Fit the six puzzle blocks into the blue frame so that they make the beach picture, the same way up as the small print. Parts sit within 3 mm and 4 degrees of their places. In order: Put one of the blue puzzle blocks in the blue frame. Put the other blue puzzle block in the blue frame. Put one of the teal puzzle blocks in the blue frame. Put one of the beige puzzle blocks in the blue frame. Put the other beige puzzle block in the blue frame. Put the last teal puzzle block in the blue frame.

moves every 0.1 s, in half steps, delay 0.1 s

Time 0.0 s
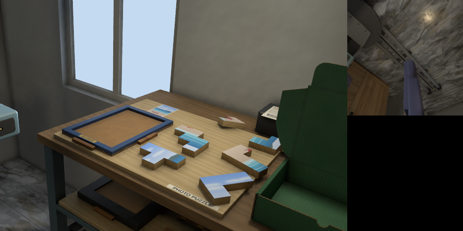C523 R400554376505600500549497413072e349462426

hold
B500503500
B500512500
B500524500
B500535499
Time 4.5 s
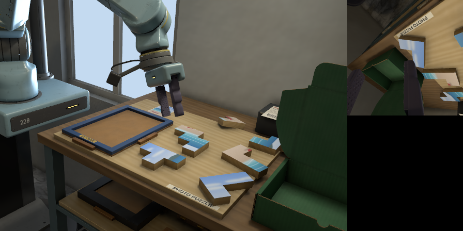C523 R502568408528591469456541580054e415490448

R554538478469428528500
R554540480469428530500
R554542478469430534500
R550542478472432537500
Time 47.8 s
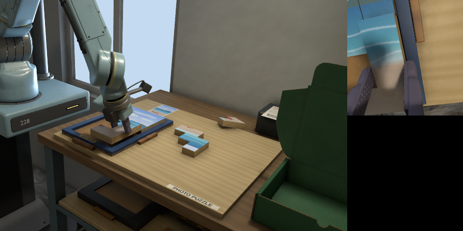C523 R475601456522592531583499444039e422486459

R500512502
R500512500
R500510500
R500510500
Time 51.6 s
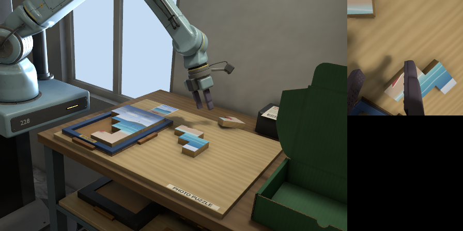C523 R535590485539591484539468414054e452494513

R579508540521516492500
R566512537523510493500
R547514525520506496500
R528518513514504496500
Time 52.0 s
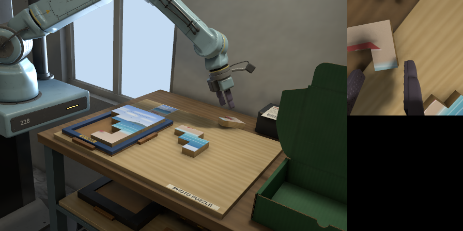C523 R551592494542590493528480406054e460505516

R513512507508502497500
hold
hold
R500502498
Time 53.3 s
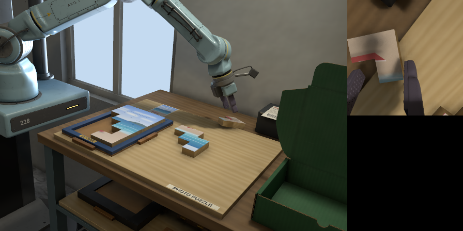C523 R553597495543590497526485405054e463509514

R496540500500500500500
R498532502
R500522502500500500460
R500510502500500500460
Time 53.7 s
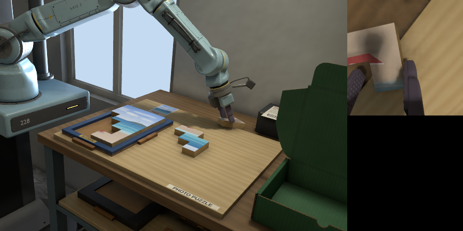C523 R552604495543590498526485405054e465513513

R498502502500500500460
R498500502500500500460
R500500500500500500490
R500500500500500500490
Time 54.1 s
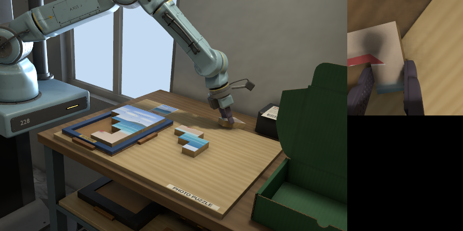C523 R552605495543590498526485405038e465513513

R500500500500500500490
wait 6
R500498502
hold
hold
hold
R500486500
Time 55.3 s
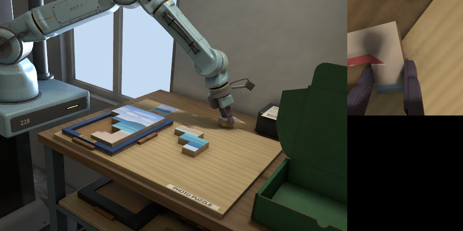C523 R552605496543590498526485405038e465513513

R500470500
R500450500e486472498
R498442500500498500500
R486452498502486500500
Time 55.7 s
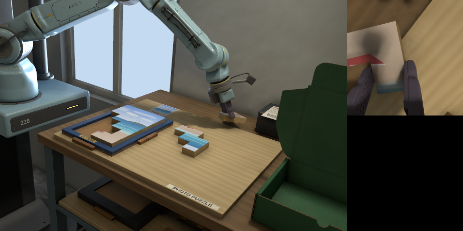C523 R552599496543590498526485405038e463510513

R470472499502470500500
R453482495504452500500
R437484497506438499500
R425484496506426499500
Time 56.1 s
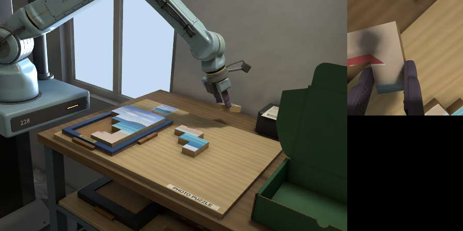C523 R546591495542590508546486413038e457501504

R417488497506418499500
R413490495506414501500
R411492494506414503500
R411496494506414503500
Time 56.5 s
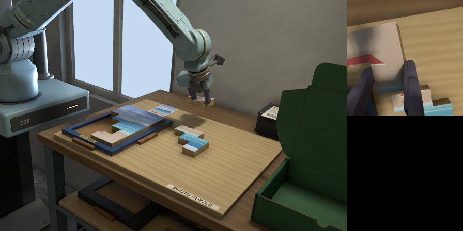C523 R528588494530589533587488453038e447495481

R411498492506414503500
R408500490505412506500e481512452
R406502488505412508500
R406504486503414508500
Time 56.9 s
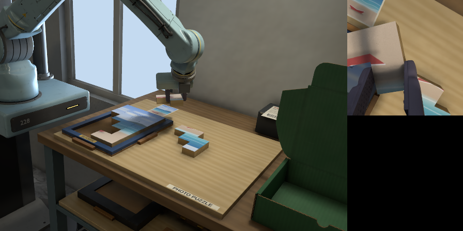C523 R509588492501588547598490516038e442496469

R406504486503414506500
R410504484501416506500
R407504482501412508500
R411506482499414508500
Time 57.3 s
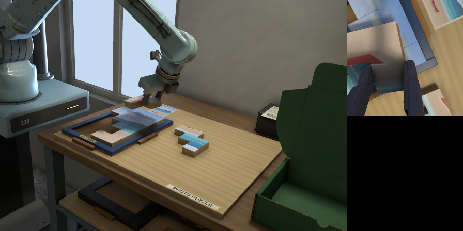C523 R489588489470587538569493572038e439495466

R411508482497414506500
R413508479497414506500
R415510479496414504500e484472518
R415512477496414504500
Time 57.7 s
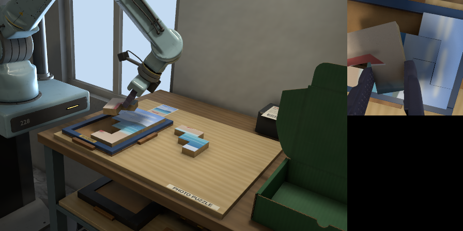C523 R470590485450586510512496599038e437491470

R419512479494416505500
R428514482494420503500
R434518483496428500500
R442520484496438500500
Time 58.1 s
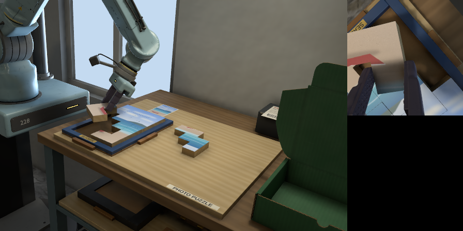C523 R452593480453584474451499587038e432484475

R455520489496450500500
R469522493498464500500e505502506
R481522496500480500500e510510495
R492514497500490500500
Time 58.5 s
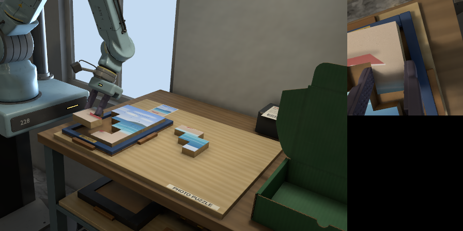C523 R442597478466583456421501562038e431481479

hold
hold
R500500500
hold
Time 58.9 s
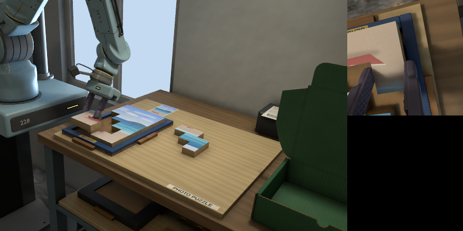C523 R441599477468583455419501558038e432482478

R498502500
R498504500
R498508500
R500510500
R502510500
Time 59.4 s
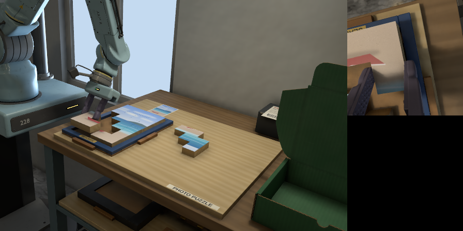C523 R440601477468583455419501558038e433483478

R502510500
R502510500
R502512500
R500512500
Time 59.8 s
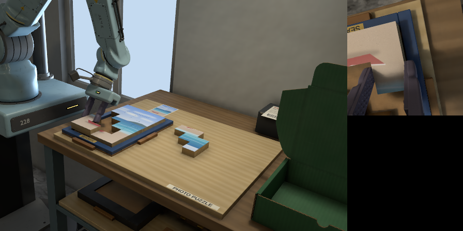C523 R441603477468583455419501558038e435485477

R500512500
R500510500
R500508500
hold
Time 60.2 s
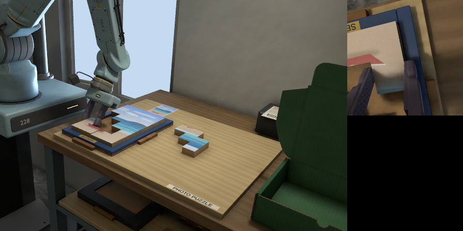C523 R441605477468583455419501558038e437487477

hold
hold
R500500500500500500510
R500500500500500500507
hold
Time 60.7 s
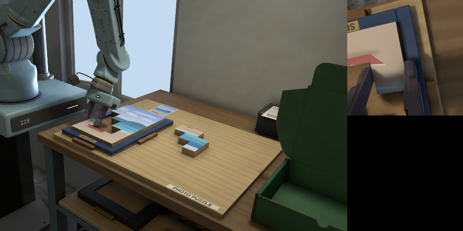C523 R441606477468583455419501558044e438488477

hold
hold
hold
hold
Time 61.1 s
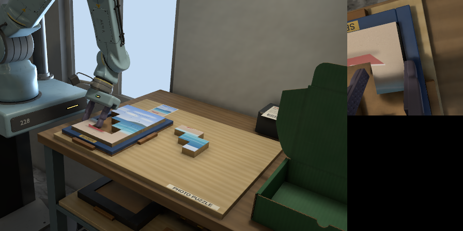C523 R441606477468583455419501558046e438488477

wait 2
R498498502
R498494502
R498488500
R500484500498500500509
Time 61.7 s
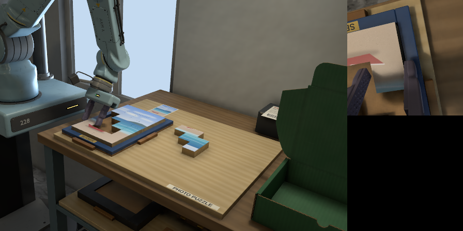C523 R441605477468583455419501558045e437487477

R500476500
R504468500502498498500
R518468498513490489500
R540476500525476475500
